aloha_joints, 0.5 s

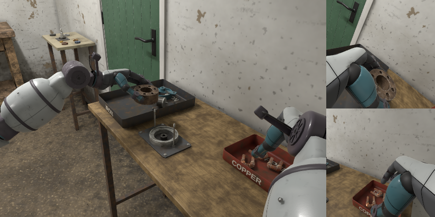R joints 40 53 -27 104 71 -41 18, 727 -254 153, 13 53 -84, 95 17 26, 43, tips 21 14 153, 22 101 155, 8 54 93. L joints 14 16 2 123 21 -52 70, 670 217 138, 55 -68 -49, -77 -64 3, 86, tips 16 -6 153, 29 -112 155, 5 -113 155. Torso joints 520. Camera 194 -508 532, 54 69 -48, 79 -61 1
[0.238, 0.284, 0.035, 2.143, 0.366, -0.911, 1.229, 0.72, 0.016, -0.006, 0.153, 0.029, -0.112, 0.155, 0.005, -0.113, 0.155, 0.704, 0.928, -0.464, 1.818, 1.245, -0.715, 0.318, 0.37, 0.021, 0.014, 0.153, 0.022, 0.101, 0.155, 0.008, 0.054, 0.093, 0.520]

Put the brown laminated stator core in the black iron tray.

[0.213, 0.254, 0.137, 2.045, 0.223, -0.876, 1.276, 0.60, 0.024, -0.055, 0.145, 0.029, -0.082, 0.153, 0.006, -0.095, 0.153, 0.699, 0.929, -0.465, 1.817, 1.247, -0.712, 0.315, 0.37, 0.021, 0.014, 0.153, 0.022, 0.101, 0.155, 0.008, 0.055, 0.092, 0.521]
